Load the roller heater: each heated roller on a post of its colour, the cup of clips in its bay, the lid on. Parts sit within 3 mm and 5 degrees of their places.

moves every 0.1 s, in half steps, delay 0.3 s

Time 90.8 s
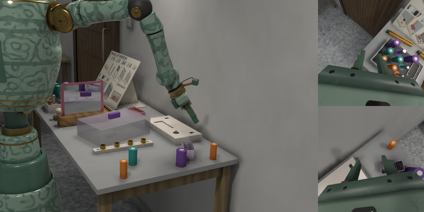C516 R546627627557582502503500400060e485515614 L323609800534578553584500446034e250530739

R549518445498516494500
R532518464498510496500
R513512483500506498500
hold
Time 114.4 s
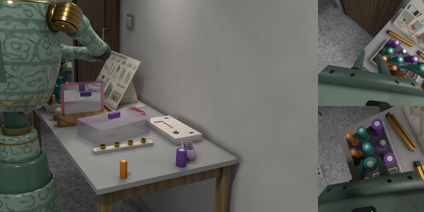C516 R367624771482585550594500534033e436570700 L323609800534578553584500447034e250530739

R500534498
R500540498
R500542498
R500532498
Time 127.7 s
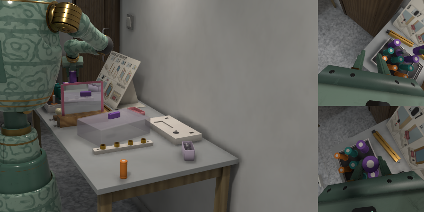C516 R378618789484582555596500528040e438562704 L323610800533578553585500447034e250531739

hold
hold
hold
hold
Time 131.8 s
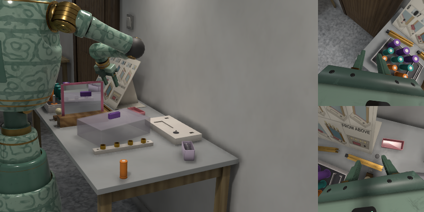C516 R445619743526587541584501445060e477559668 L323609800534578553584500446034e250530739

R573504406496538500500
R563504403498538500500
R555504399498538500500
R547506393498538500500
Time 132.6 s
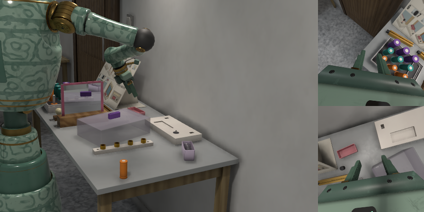C516 R474621704541589519542500409060e488547638 L323609800534578553584500446034e250530739

R506508382498536498500
R500508384500536498500
R500508382500536498500
R500508384498534498500
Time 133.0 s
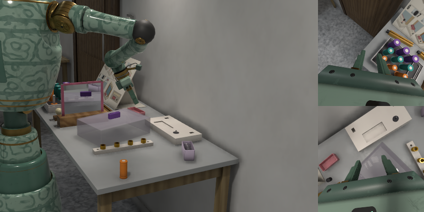C516 R479623679545589507515500401060e488537624 L323609800534578553584500446034e250530739

R498508384498534498500
R498508384500534498500
R498506382500534498500e489460475
R498506384498532498500e489464475
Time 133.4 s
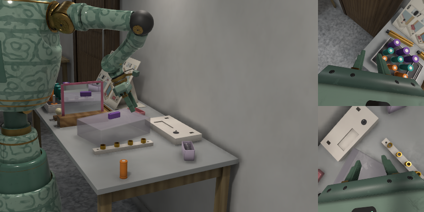C516 R479625654546589495489500401060e487528616 L323609800534578553584500446034e250530739

R498506386498530498500e489470481
R498508384498532496500
R498508384498532496500
R498506384498530498500
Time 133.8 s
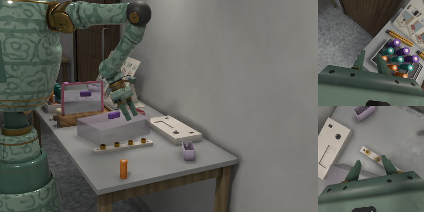C516 R478627629545588484465501406060e484519610 L323609800534578553584500446034e250530739

R498506384498528498500
R498506384498528498500
R496508384498528498500
R498508386496528498500
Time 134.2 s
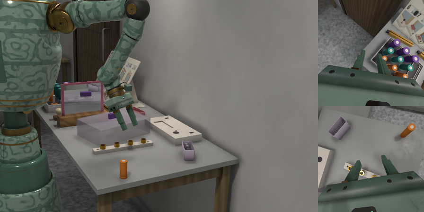C516 R478629604541587473445501417060e483515608 L323609800534578553584500446034e250530739

R498506392496526498500
R497502434498516498500
hold
hold
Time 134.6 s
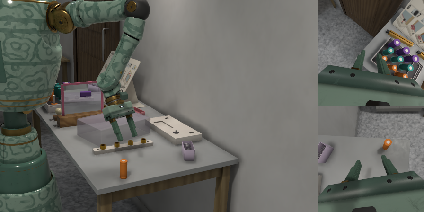C516 R478631579536586464429500430060e483516608 L323609800534578553584500446034e250530739

R500500502
R502500494500502500500
R500504458500510500500e509516516
R498506424498516498500e511534517
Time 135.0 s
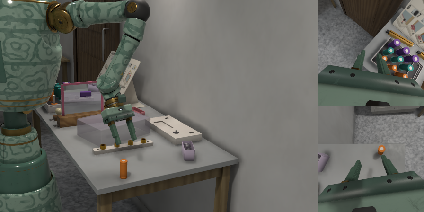C516 R477631574535586461426500433060e483517608 L323609800534578553584500447034e250530739

R498504426498516498500e507534510
R499502448500510498500e504522506
R499500474500506500500
hold
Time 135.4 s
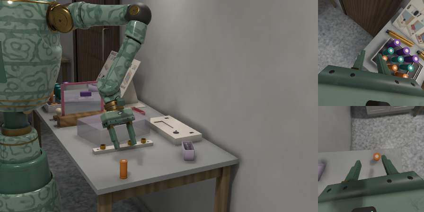C516 R477633563532585458420500439060e484521610 L323610800534578553584500446034e250531739

hold
R500500500
R500504498
R500522496
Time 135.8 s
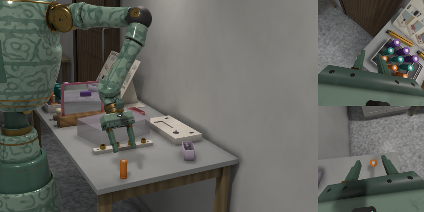C516 R477633558530585457418500443060e485524611 L323609800534578553584500447034e250531739

R500542496
R500558496
R498564496
R498552498
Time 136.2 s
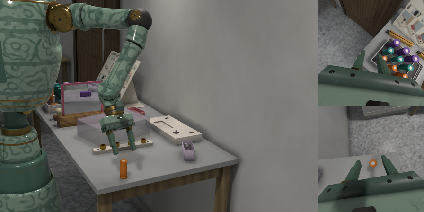C516 R477636558530585457418500443060e485526611 L323609800534578553584500446034e250530739

R500536500498498500476
R500522502
R500510500500500500500
hold
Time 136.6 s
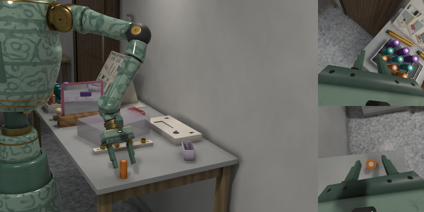C516 R477648557530585457418500443054e484539612 L323609800534578553584500446034e250531739

hold
hold
R500500500500500500486
hold
hold
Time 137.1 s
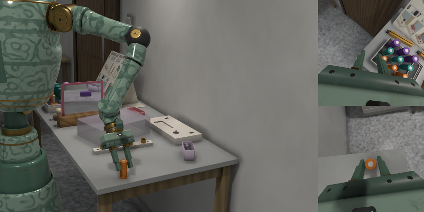C516 R477650557530585457418500442036e484542612 L323609800534578553584500447034e250530739

hold
R500486500500500500493
R500462502500500500504
R499446520500496500500
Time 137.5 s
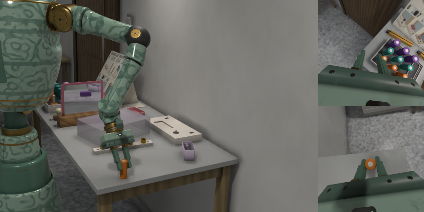C516 R477650557530585457418500442027e484542612 L323609800534578553584500447034e250531739

R499444552500490500500
R500450580500484500500
R501462600500480500500
R502470608500480500500
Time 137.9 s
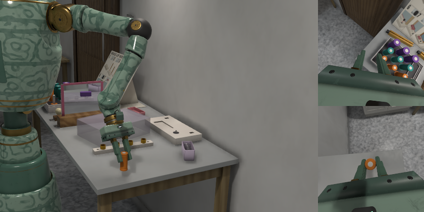C516 R477642560531585457420500441026e485535612 L323609800534578553584500447034e250531739

R502476612500480500500
R504478614502478500500
R504482616502476500500
R502482616500476500500
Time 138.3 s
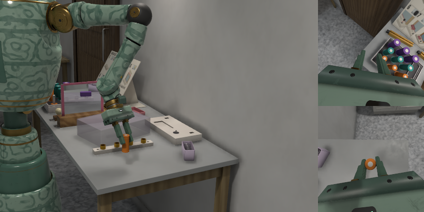C516 R477633582537585462429500430026e485521611 L323609800534578553585500447034e250531739

R502482614500476500500
R502482614500476500500
R502482616500476500500
R502482614502474500500
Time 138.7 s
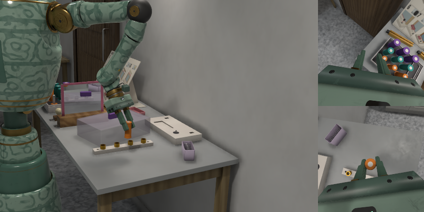C516 R478629606543585469442500419026e485517612 L323609800533578553585500447034e250531739

R502482614502474500500
R502482616500474500500
R502482616500472502500
R502482614500472502500
